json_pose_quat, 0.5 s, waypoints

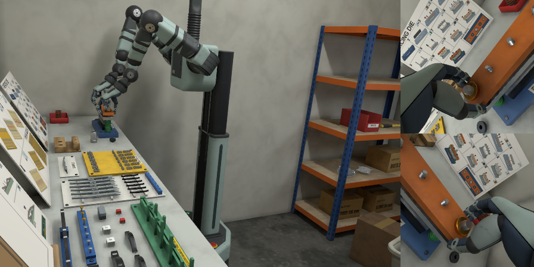R 477 -160 121, 1 0 -100, 99 11 1, 44, tips 13 7 105, 20 65 106, 5 63 105, -8 36 47. L 473 48 121, 1 -1 -100, -100 9 -1, 44, tips 13 -10 105, 20 -67 105, 5 -66 105, -9 -36 47. Base. Camera 734 1629 470, -41 -87 -26, -91 40 8
{"right": {"position": [0.477, -0.160, 0.121], "rotation": [0.005, 0.666, 0.746, 0.005], "gripper": 0.044, "thumb": [0.013, 0.007, 0.105], "index": [0.020, 0.065, 0.106], "middle": [0.005, 0.063, 0.105], "ring": [-0.008, 0.036, 0.047]}, "left": {"position": [0.473, 0.048, 0.121], "rotation": [0.000, 0.675, -0.738, 0.005], "gripper": 0.044, "thumb": [0.013, -0.010, 0.105], "index": [0.020, -0.067, 0.105], "middle": [0.005, -0.066, 0.105], "ring": [-0.009, -0.036, 0.047]}, "base": [0.000, 0.000, 0.000]}

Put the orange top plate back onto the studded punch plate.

{"right": {"position": [0.475, -0.161, 0.118], "rotation": [0.004, 0.663, 0.749, 0.001], "gripper": 0.030, "thumb": [0.012, 0.015, 0.105], "index": [0.020, 0.061, 0.106], "middle": [0.005, 0.059, 0.104], "ring": [-0.008, 0.035, 0.047]}, "left": {"position": [0.473, 0.049, 0.118], "rotation": [0.005, 0.675, -0.738, 0.005], "gripper": 0.030, "thumb": [0.013, -0.018, 0.104], "index": [0.020, -0.063, 0.104], "middle": [0.005, -0.062, 0.104], "ring": [-0.009, -0.035, 0.047]}}
